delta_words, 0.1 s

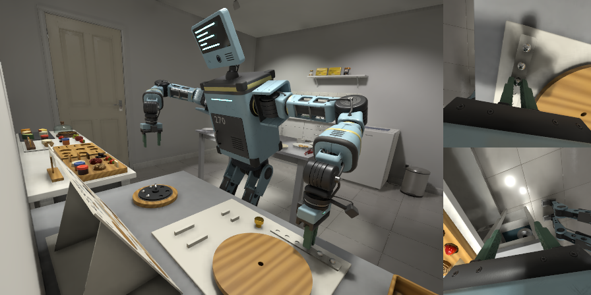R -385 300 1173, 0 100 0, 78 0 63, 70. L 273 402 520, 0 100 0, -73 1 -68, 15. Base. Camera 1237, 1 25 97, 100 -5 0

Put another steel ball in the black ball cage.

R right 0 L left 10 up 33 away 5 tipaway 0 close 5 B500500500
